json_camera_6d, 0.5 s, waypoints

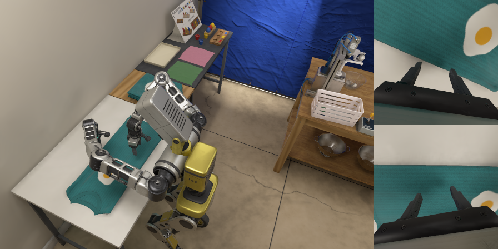R -293 141 1639, -4 68 73, -20 71 -67, 70. L -529 146 1627, -4 69 73, -19 71 -68, 69. Base. Camera 1385, 4 -68 -73
{"right": {"position": [-0.293, 0.141, 1.639], "rotation": [0.980, 0.169, -0.104, -0.195, 0.714, -0.673], "gripper": 0.070}, "left": {"position": [-0.529, 0.146, 1.627], "rotation": [0.981, 0.165, -0.104, -0.191, 0.709, -0.679], "gripper": 0.069}, "base": [0.000, 0.000, 0.000]}

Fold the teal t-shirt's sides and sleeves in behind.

{"right": {"position": [-0.284, 0.221, 1.633], "rotation": [0.910, 0.326, -0.258, -0.414, 0.653, -0.635], "gripper": 0.070}, "left": {"position": [-0.503, 0.143, 1.694], "rotation": [0.910, 0.326, -0.256, -0.413, 0.653, -0.635], "gripper": 0.069}, "base": [0.000, 0.000, 0.000]}
